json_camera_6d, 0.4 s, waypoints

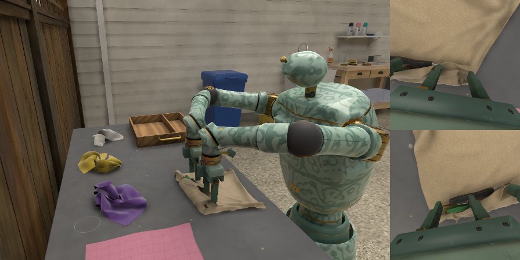R -1 170 1082, 0 94 33, 32 31 -89, 60. L 52 218 947, 0 94 33, 32 32 -89, 59. Base. Camera 563, 0 -94 -33
{"right": {"position": [-0.001, 0.170, 1.082], "rotation": [0.946, -0.107, 0.306, 0.325, 0.309, -0.894], "gripper": 0.060}, "left": {"position": [0.052, 0.218, 0.947], "rotation": [0.948, -0.105, 0.302, 0.320, 0.318, -0.893], "gripper": 0.059}, "base": [0.000, 0.000, 0.000]}

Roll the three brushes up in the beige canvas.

{"right": {"position": [0.016, 0.172, 1.089], "rotation": [0.946, -0.108, 0.306, 0.324, 0.309, -0.894], "gripper": 0.060}, "left": {"position": [0.069, 0.221, 0.955], "rotation": [0.948, -0.106, 0.302, 0.320, 0.318, -0.893], "gripper": 0.059}, "base": [0.000, 0.000, 0.000]}
